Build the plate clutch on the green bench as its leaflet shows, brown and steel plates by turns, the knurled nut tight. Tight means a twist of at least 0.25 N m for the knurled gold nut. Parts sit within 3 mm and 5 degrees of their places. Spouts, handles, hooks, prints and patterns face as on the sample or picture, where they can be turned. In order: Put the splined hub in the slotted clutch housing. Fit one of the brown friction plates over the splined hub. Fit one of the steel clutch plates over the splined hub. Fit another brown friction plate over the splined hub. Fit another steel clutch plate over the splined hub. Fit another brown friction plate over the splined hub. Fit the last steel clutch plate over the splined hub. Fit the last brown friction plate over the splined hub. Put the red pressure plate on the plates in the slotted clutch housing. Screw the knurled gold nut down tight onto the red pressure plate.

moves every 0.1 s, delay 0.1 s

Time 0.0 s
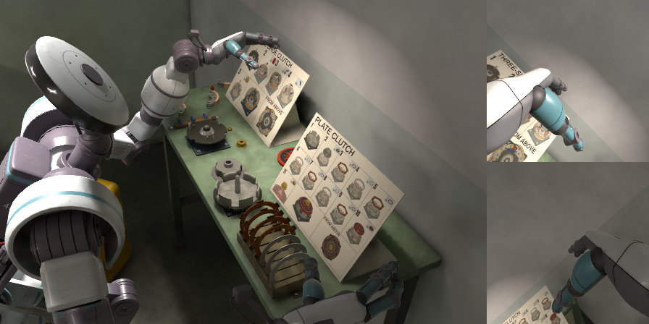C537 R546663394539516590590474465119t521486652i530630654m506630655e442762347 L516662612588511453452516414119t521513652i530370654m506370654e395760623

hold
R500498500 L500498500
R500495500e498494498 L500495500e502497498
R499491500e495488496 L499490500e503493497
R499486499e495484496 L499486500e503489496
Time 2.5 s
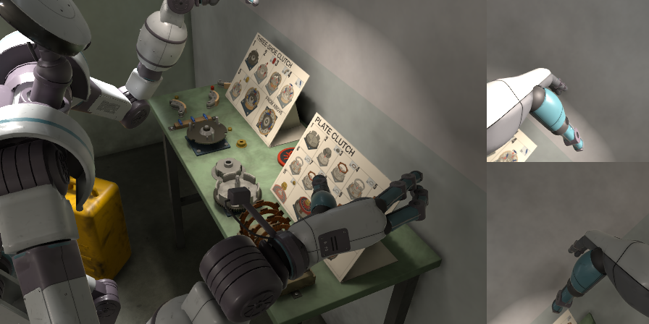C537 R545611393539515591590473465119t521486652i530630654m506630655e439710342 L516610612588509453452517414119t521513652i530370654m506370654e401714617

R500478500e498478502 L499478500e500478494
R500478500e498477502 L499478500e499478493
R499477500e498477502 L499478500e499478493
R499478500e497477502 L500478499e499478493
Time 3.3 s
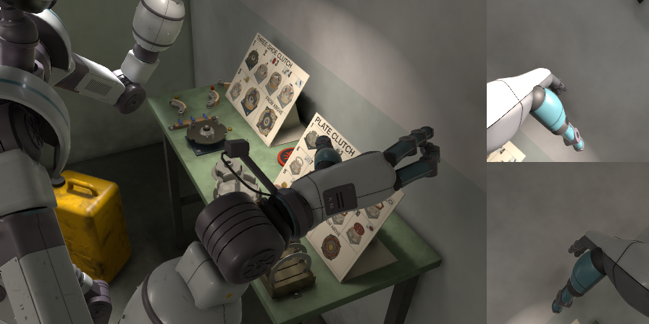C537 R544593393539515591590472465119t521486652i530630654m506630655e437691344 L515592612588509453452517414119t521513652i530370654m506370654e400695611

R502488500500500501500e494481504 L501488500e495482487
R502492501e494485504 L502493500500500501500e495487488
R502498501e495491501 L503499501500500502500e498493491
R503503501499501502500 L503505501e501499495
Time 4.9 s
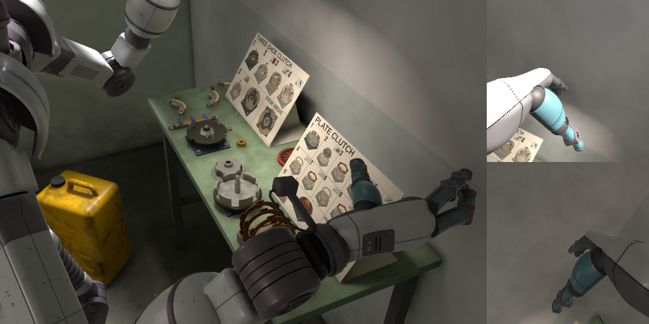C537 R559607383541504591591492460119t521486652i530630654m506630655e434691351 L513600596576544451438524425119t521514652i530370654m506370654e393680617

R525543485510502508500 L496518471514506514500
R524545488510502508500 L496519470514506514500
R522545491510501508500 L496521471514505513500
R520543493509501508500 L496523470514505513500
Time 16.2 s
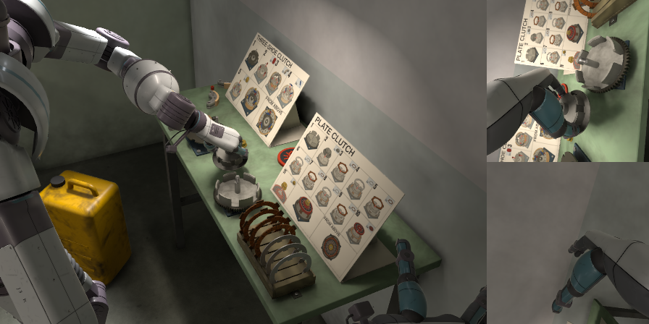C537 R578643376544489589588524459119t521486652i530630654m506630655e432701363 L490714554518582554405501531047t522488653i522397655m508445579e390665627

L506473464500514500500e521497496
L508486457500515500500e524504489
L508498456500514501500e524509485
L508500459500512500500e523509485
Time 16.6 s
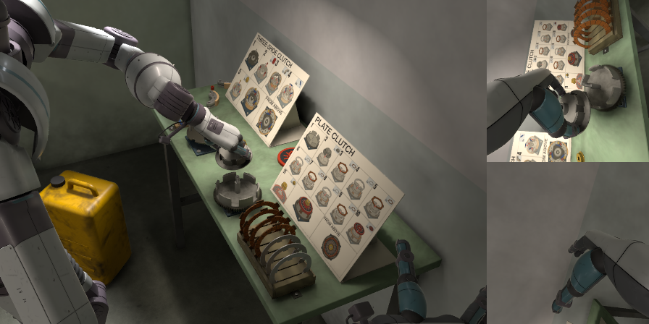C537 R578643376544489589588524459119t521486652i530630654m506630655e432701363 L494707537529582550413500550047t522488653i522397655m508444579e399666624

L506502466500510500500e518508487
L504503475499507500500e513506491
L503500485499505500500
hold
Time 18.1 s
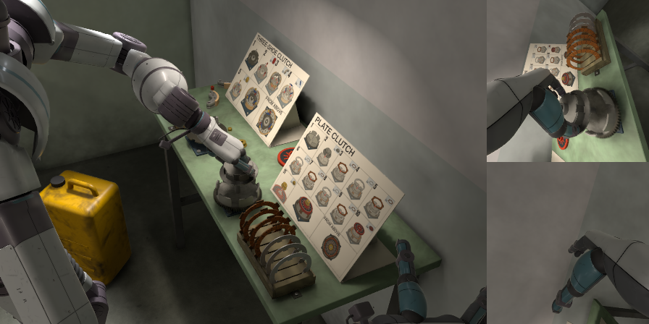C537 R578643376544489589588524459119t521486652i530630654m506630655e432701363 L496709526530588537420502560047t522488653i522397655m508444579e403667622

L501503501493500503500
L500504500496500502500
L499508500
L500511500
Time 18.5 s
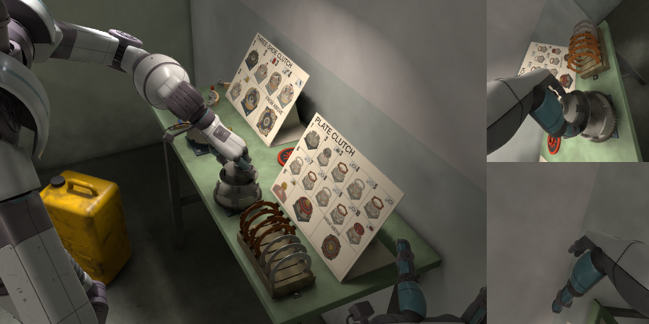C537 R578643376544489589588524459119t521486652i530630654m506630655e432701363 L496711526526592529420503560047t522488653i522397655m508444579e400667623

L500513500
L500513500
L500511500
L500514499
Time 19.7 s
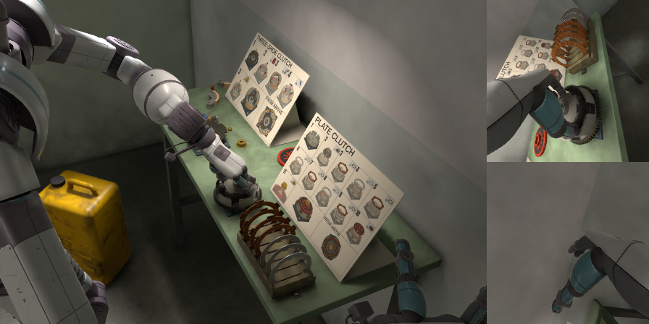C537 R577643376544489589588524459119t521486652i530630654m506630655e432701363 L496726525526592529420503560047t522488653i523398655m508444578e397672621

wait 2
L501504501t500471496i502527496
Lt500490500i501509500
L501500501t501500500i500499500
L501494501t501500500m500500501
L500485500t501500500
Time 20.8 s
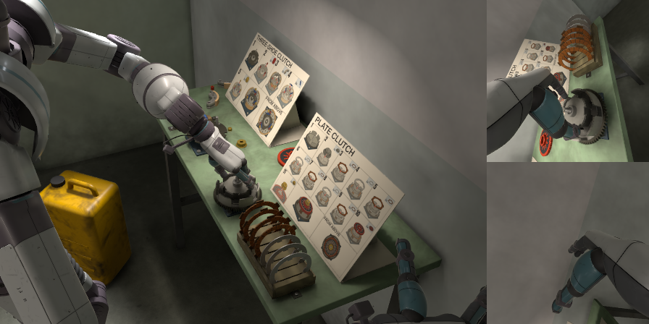C537 R577643376544489589588524459119t521486652i530630654m506630655e432701363 L495717524526592529420504560053t523492653i523394655m508444579e399669622

Lt499503500i499495500m500502509
Li499498500m500500507
L500500501m500500505
Lm500500504
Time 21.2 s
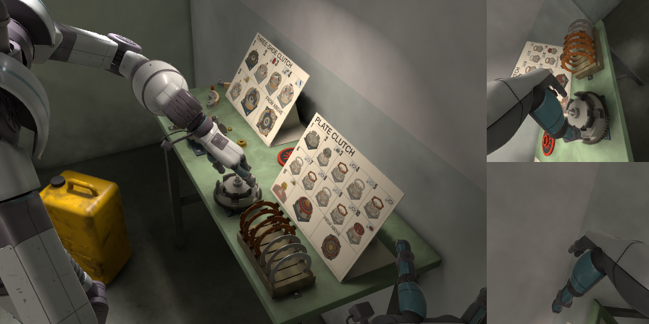C537 R578643376544489589588524459119t521486652i530630654m506630655e432701363 L495715524526592529420504560059t522496653i522388655m508446589e400669622

hold
hold
L494492497500502498500t500497500i500501500
L489484491501504495500t500494500i500505500
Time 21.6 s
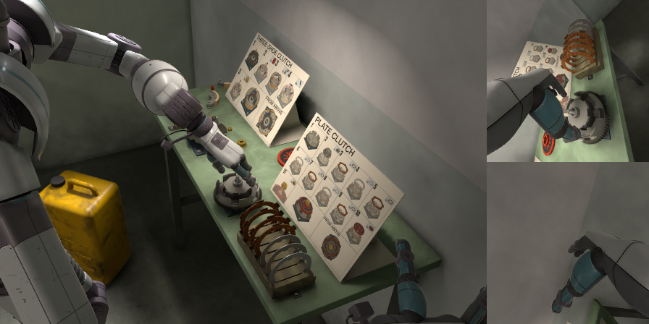C537 R578643376544489589588524459119t521486652i530630654m506630655e432701363 L494714523527592529421504561058t522495653i522389655m508446592e399669622

L487481477502505492500t500491500i500508500e504503496
L487485462503506490500t500489500i500510500e513513486
L489488451504508489500t500489500i500510500
L490490447504508489500t500489500i500511500
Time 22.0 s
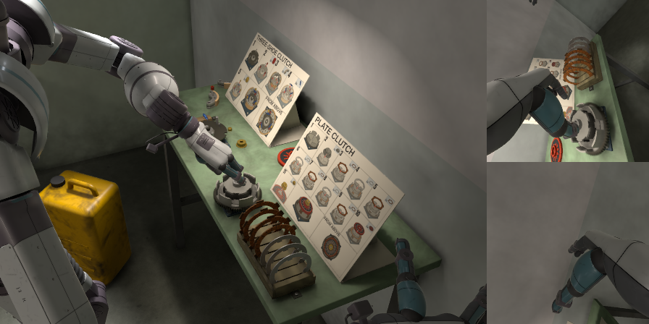C537 R577643376544489589588524459119t521486652i530630654m506630655e432701363 L489707510542586529428512568040t522483653i522400655m508446592e403674617

L491490445503508489500t500491500i501511500
L490491445503508489500t500491500i501511500e524525464
L494494446504508489500t500491500i501511500e525523463
L501498446503508489500t500491500i501511500e524521461
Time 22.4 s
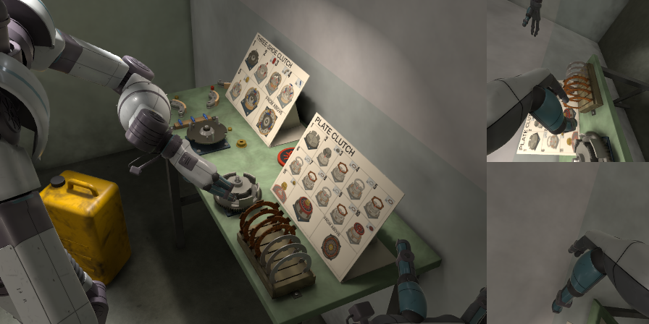C537 R577643376544489589588524459119t521486652i530630654m506630655e432701363 L486703487558576528439519577022t521472653i523414655m508446592e413684602

L511506448503508489500t500491500i501511500e522519462
L519511452503507489500t500490500e520515465
L524515458502506491500t500490500i501505500e517511470
L525516465502506492500t500499499i500504499
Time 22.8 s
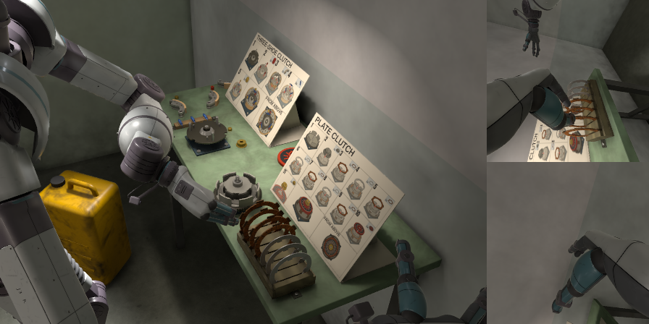C537 R578643376544489589588524459119t521486652i530630654m506630655e432701363 L494706466571566525449524583004t522460653i524425655m508446592e422691587

L521514474502505494500t501489496i502516495m500500498
L514510483501504496500t500499500i500502500m500500501
L508505492t500496499i500502499m500499500
Lt501486495i502511495m500500497
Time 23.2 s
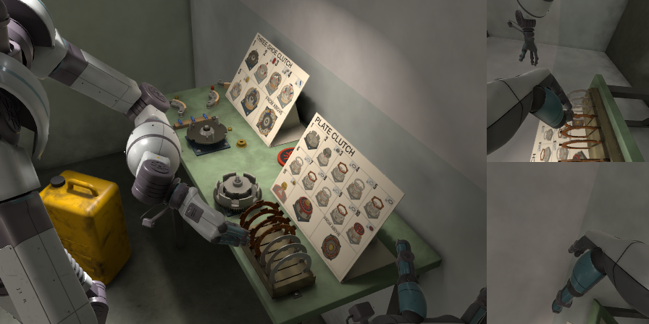C537 R578643376544489589588524459119t521486652i530630654m506630655e432701363 L500710458577560522455525586000t522455652i525431653m508446592e425693580

Lt499502501i499496501m500500501
Lt500502501i500497501m500500501
Lt500504502i499495502m500500497
Lt500503501i499495501m500500501
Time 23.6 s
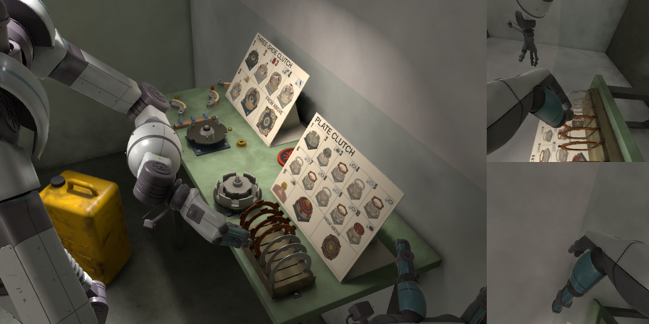C537 R577643376544489589588524459119t521486652i530630654m506630655e432701363 L500710458577561522456525586000t522454652i525431653m508446591e424693581

Lt501491498i501507498m500500499
Lt500501501i500498501m500500503
L501500500t500496499i500503499m500500501
L507503503500500499500t499505502i499495502
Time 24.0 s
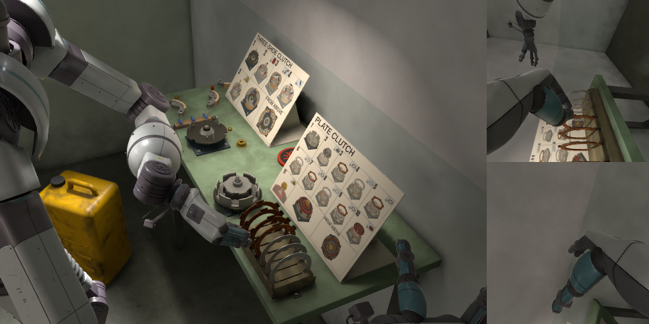C537 R578643376544489589588524459119t521486652i530630654m506630655e432701363 L500710458577561522456525586000t522453652i525431654m508446592e424693581

L514507505
L517509507e503496504
L516508506500500499500t500501500e504495503
L513506505
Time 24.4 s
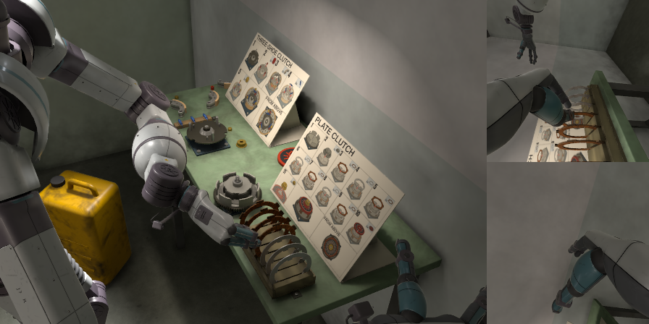C537 R578643376544489589588524459119t521486652i530630654m506630655e432701363 L507714460577560522456526586000t521456654i524428655m508446592e425692582

L510505504
hold
L501502501
hold
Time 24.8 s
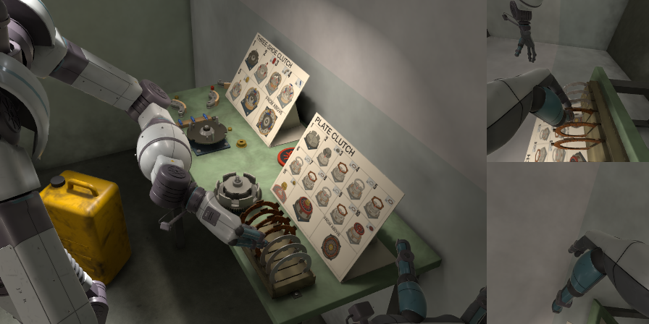C537 R577643376544489589588524459119t521486652i530630654m506630655e432701363 L509715461578559522456526586000t521456653i524428655m508446592e425691583

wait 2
L500499500t500496500i500504500
L500498500t500495500i501506500
Lt500495500i501506500
Lt501496499i501504499
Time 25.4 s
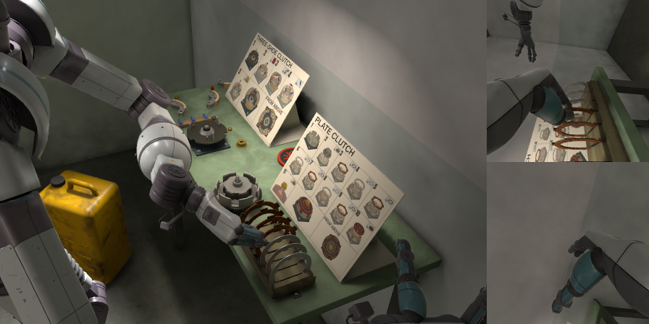C537 R578643376544489589588524459119t521486652i530630654m506630655e432701363 L509714461578559522456526586000t521454654i525432656m508446592e425691583

Lt502486495i502513495m500500498
Lt503477491i504521490m500501496
hold
L499498499t502483494i501514494m500500496
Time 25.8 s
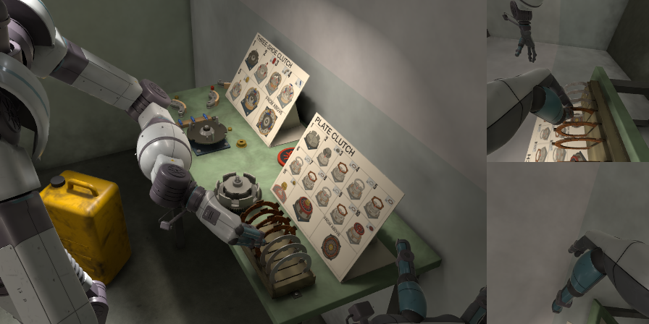C537 R578643376544489589588524459119t521486652i530630654m506630655e432701363 L509714461578559522456526586000t522452653i531436654m508447589e425691583

L499490499t502480492i498516492m500500496
L500481499t503477490i499520490m500500496
L501474499501500500500t504481492i501518492m500500496
L500470500502500501500t504487495i501513495m500500496e517485500
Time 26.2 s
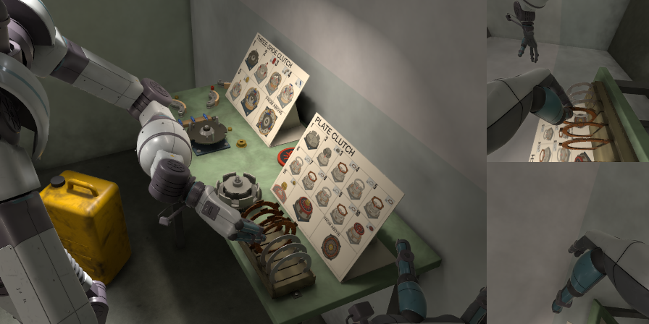C537 R577643376544489589588524459119t521486652i530630654m506630655e432701363 L509708461578559522456526586000t520451652i526435654m508446584e427689583

L501461500504501501500t505483494i502516493m500500496e524477501
L501453499506502501500t505485495i501514494m500499497e529471500
L501448499508503502500t505481493i502518492e532466498
L499449501509503503500t506477491i503521491m500498498e533463498
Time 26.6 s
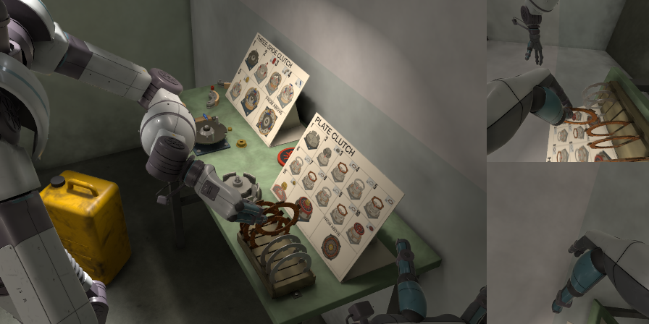C537 R578643376544489589588524459119t521486652i530630654m506630655e432701363 L509689461577558525458518589000t520451652i525435654m508446580e439678583

L496463508512504503500t507474489i505524489
L492481516516505504500t508471487i505527486
L490497523518506504500t508468485i504530484
L488506526518506504500i506529485
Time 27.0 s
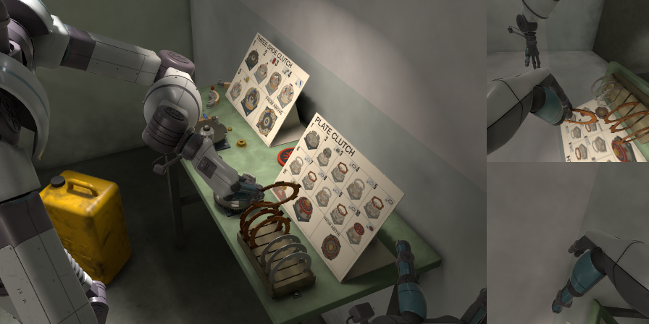C537 R578643376544489589588524459119t521486652i530630654m506630655e432701363 L506679467577556531465497594000t519451652i525435654m508444578e447664586

L487512527517506505500t510468485
L487512526517506505500e501476517
L488511526518506504500e501475516
L488512526518506504500e501477513
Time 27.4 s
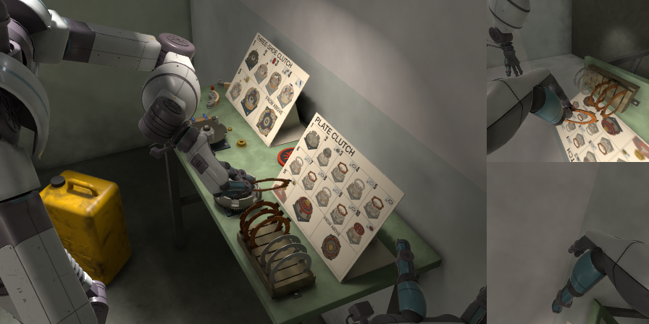C537 R577643376544489589588524459119t521486652i530630654m506630655e432701363 L501684478578551537474471592000t519450652i525435654m508444578e447654594

L487512526518506505500
L487512526518506505500
L488511526518506505500
L487512526517506505500
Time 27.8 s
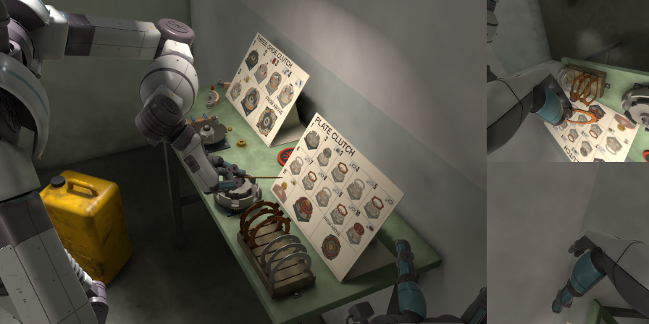C537 R578643376544489589588524459119t521486652i530630654m506630655e432701363 L496689490579545542485447584000t519450652i525435654m508444578e446646599

L487512526518505504500
L487513527518505504500t511468485
L488512526518506505500
L487512526518506505500e501484505
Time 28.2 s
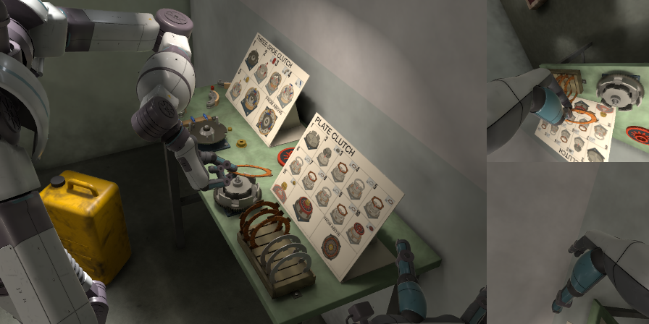C537 R578643376544489589588524459119t521486652i530630654m506630655e432701363 L491694501580538546496427568000t519450652i525435654m508444578e445641603

L487511526518506504500
L487512526517505504500
L487512526517505504500
L488514526517505504500
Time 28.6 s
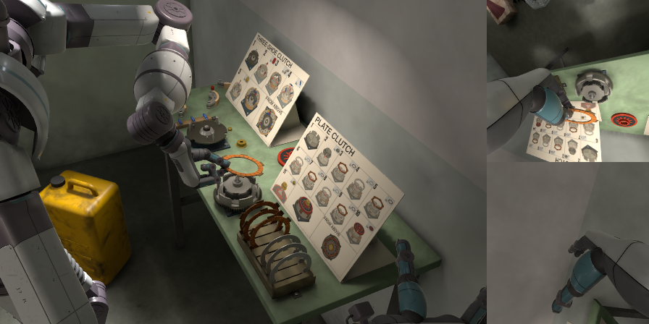C537 R578643376544489589588524459119t521486652i530630654m506630655e432701363 L485698512583530547505412547000t519450652i525435654m508444578e445636605

L491522520514504504500t512468485i506528485
L493531513509503503500
L496531506505501501500t512470486i505526487e500512496
L499523502t512473488i505523489e501510496
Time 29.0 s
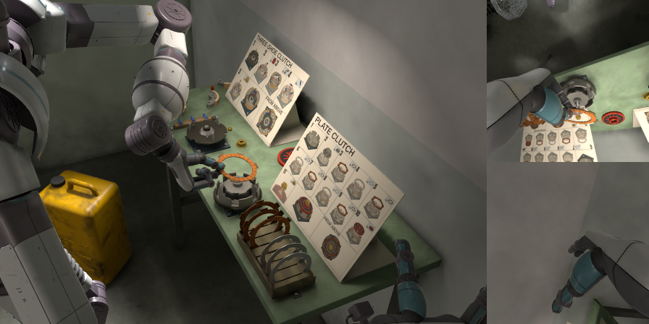C537 R578643376544489589588524459119t521486652i530630654m506630655e432701363 L482709519584526547510406533000t519450652i525435654m508444578e444639605

L500512499500500500500t512472488i505524488
Lt512473488i505523489
Lt511480492i503517493m500499499
Lt511486495i502511496
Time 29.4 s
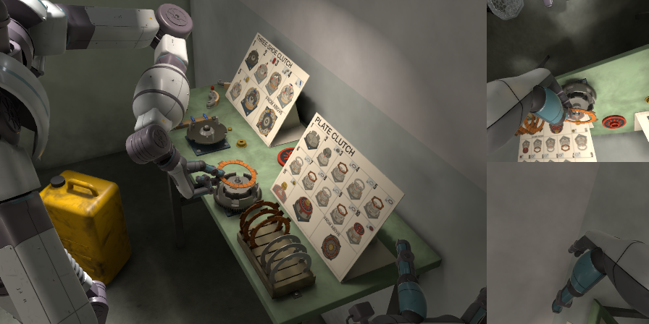C537 R578643376544489589588524459119t521486652i530630654m506630655e432701363 L482712519584526547510406533000t520451652i525435654m508444578e444640604

Lm500500499
Lm500501500
hold
hold
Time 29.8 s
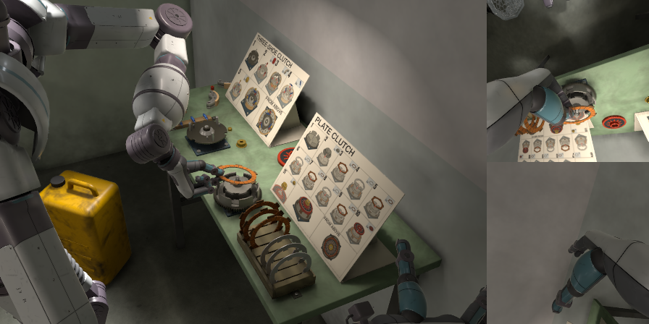C537 R578643376544489589588524459119t521486652i530630654m506630655e432701363 L482712519584526547510406533000t523451652i525434654m509444578e444640604

L501509501503500500500t506485495m500500501
L502517501505500499500
L501519500505500499500
L501515499
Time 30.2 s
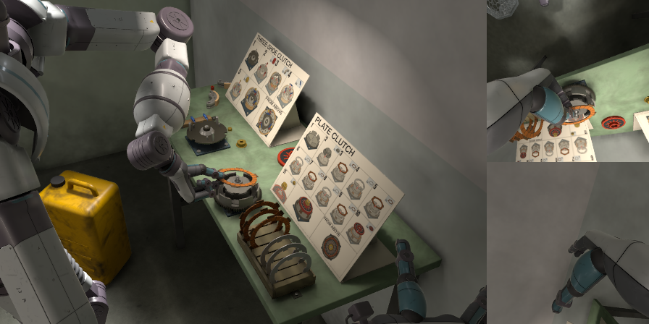C537 R578643376544489589588524459119t521486652i530630654m506630655e432701363 L483717519584523549510405528000t524452653i525434654m509444578e446643601

L500512500501500500500
L500510501
L499510500
L500510500
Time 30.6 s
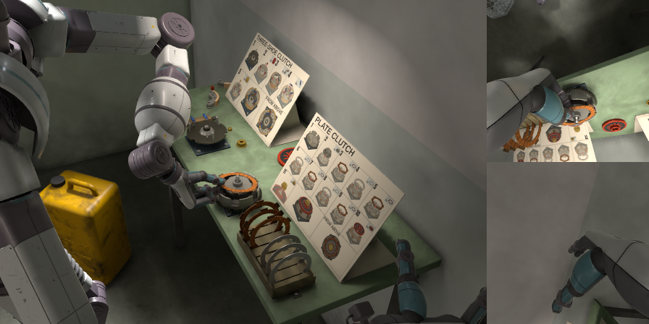C537 R577643376544489589588524459119t521486652i530630654m506630655e432701363 L483722519584522549509404527000t524452653i525434654m509444578e445646600

L500510500
L500509500
L500506499t505485495
Lt504485495
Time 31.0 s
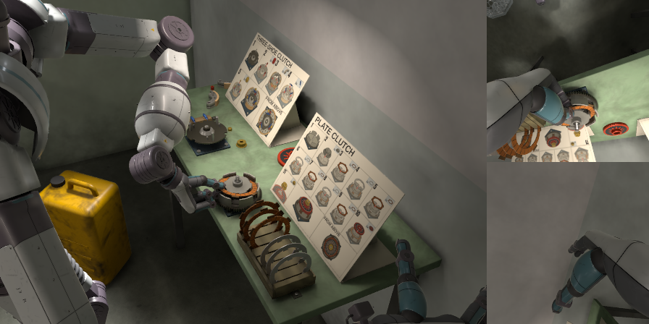C537 R578643376544489589588524459119t521486652i530630654m506630655e432701363 L483726519584522549509404527000t524452653i525434654m509444578e445648600

hold
Lt505482493i503516493
Lt504485495i502513495
L499500499t501495498i500504498
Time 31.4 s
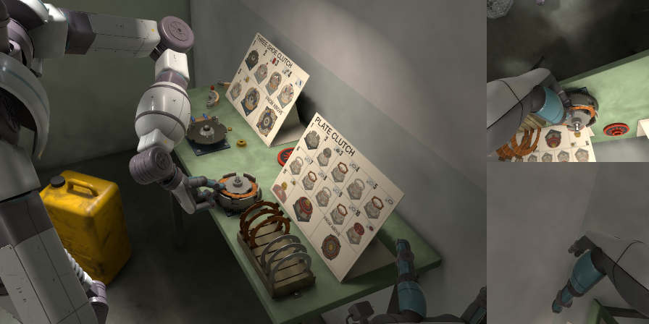C537 R578643376544489589588524459119t521486652i530630654m506630655e432701363 L483726519584522549510404527000t523451653i526434654m509444579e445648600

L497500499t500501500i499500500
L494500497i499499500
L490500495t501501500i500499500
L488498494i500499500e504503494
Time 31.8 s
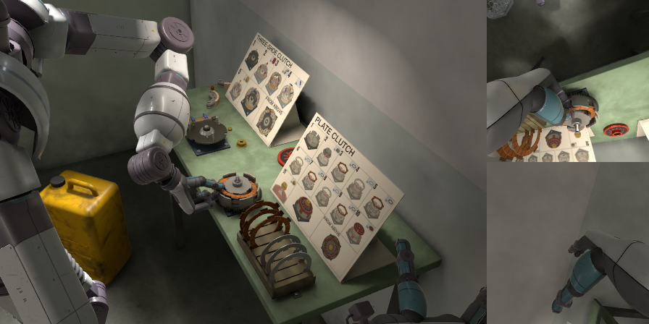C537 R578643376544489589588524459119t521486652i530630654m506630655e432701363 L481726518584523549510404527000t523453653i525432655m509444579e445649599

L487496493t500502500i500498500e504502494
L488492489498499499500t500501500
L489490484494498498500m500500501
L497492479489497497500t499501500i499498500m500499504
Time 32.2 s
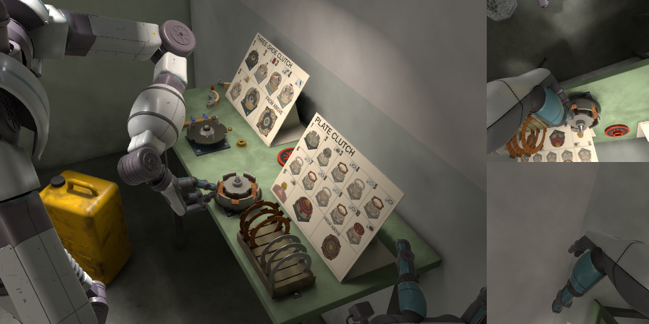C537 R578643376544489589588524459119t521486652i530630654m506630655e432701363 L476723513584523549508405531000t523455653i525430655m509444579e446651597

L507495476485496496500m500501508
L512496474483495495500i500498500m500502510
L512496474482495494500t499501500
L512496474482495494500m500500503
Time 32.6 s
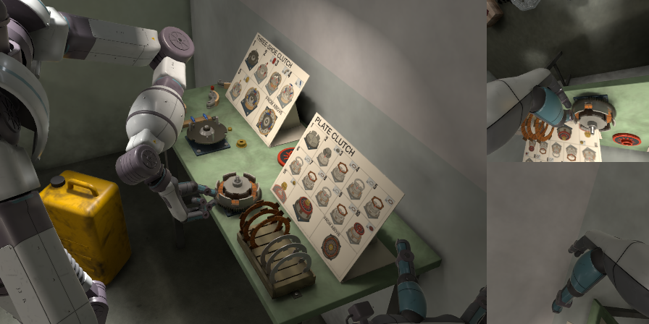C537 R578643376544489589588524459119t521486652i530630654m506630655e432701363 L479721503582529549499415553000t522456653i524428655m509446589e444656596

L512496474482495495500m500500503e496511498
L512496474482496495500m500500503e496510497
L513496474482496494500e495513497
L512497474482496494500e494515496
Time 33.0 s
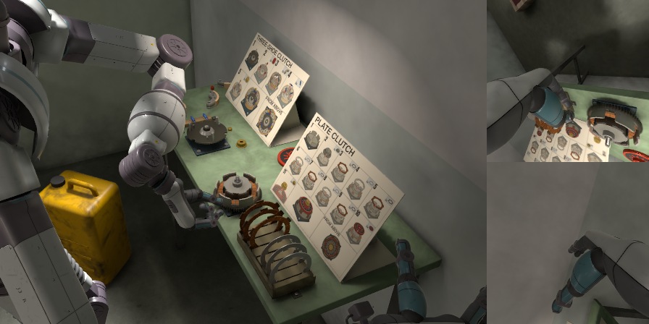C537 R577643376544489589588524459119t521486652i530630654m506630655e432701363 L484720492581536547489432572000t522456653i525428655m509446592e443661594

L512497474482496494500
L512496475482496494500
L512497475482496494500
L512496474482495494500
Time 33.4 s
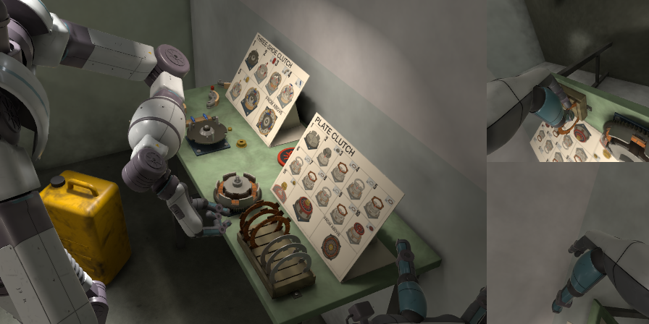C537 R578643376544489589588524459119t521486652i530630654m506630655e432701363 L489718481581541542479454586000t522456653i525428655m509446593e440669591

L512496474482495494500e493519491
L512497474482496494500
L512497474482496494500
L511497475482496494500
